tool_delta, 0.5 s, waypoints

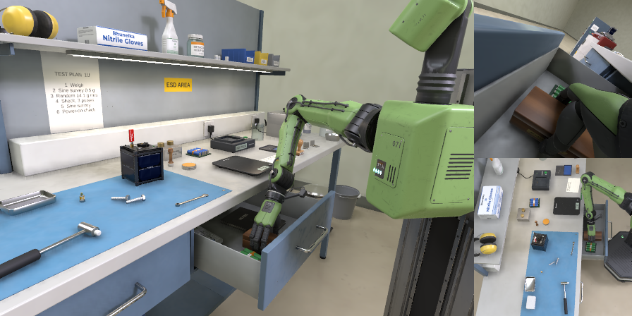R 123 510 831, 3 100 -4, -57 -2 -82, 71, tips 15 5 125, 21 91 125, 4 91 125, -12 91 122. Camera 532, 1 26 96, 100 -4 0

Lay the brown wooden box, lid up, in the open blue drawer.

R500500494500500500513t500492499i500505500m500506500r500506500
